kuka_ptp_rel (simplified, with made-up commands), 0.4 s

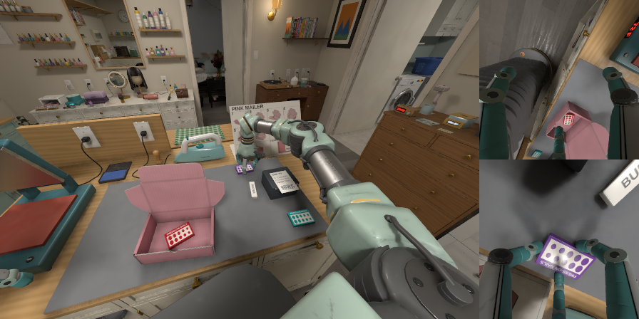R joints 90 37 -105 50 -108 94 87, 625 -388 888, -1 0 -100, 23 97 0, 60, tips 0 -37 146, 34 19 146, -33 19 146. L joints 145 60 -124 130 -94 106 67, 333 291 1108, 0 0 -100, 77 64 0, 142, tips 0 82 147, 71 -41 147, -71 -41 147. Torso joints 363. Base. Head -30 37. Camera 101 -43 1412, 69 -40 -61, -50 -87 0

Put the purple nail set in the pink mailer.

R: PTP_REL {A1 6.03, A2 2.71, A3 -0.90, A4 10.00, A5 -1.57, A6 4.55, A7 5.48}
R: GRIP(45.2)
L: PTP_REL {A1 0.04, A2 0.04, A3 0.00, A4 0.05, A5 0.00, A6 0.02, A7 0.01}
